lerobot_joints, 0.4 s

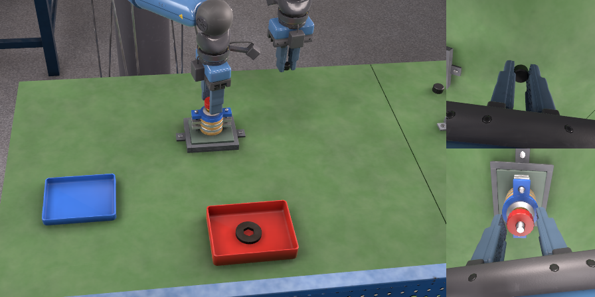R joints -9 3 96 0 -99 115, 450 -155 110, 0 0 -100, 96 -27 0, 42. L joints -22 7 93 0 -101 3, 450 66 122, 0 0 -100, 33 94 0, 19. Torso joints 817. Base. Camera 1344 -830 1059, -56 45 -70, 60 80 4
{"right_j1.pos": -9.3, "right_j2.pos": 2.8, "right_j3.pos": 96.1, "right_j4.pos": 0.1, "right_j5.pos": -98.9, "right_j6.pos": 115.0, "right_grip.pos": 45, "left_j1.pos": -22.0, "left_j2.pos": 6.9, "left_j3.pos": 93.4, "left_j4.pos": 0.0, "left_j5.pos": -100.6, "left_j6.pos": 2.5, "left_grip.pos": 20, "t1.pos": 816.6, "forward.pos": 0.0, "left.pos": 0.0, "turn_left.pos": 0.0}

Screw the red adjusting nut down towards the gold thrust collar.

{"right_j1.pos": -9.3, "right_j2.pos": 2.8, "right_j3.pos": 96.0, "right_j4.pos": 0.1, "right_j5.pos": -98.9, "right_j6.pos": 67.4, "right_grip.pos": 45, "left_j1.pos": -22.0, "left_j2.pos": 6.9, "left_j3.pos": 93.4, "left_j4.pos": 0.0, "left_j5.pos": -100.6, "left_j6.pos": 2.5, "left_grip.pos": 0, "t1.pos": 816.6, "forward.pos": 0.1, "left.pos": 0.0, "turn_left.pos": 0.0}
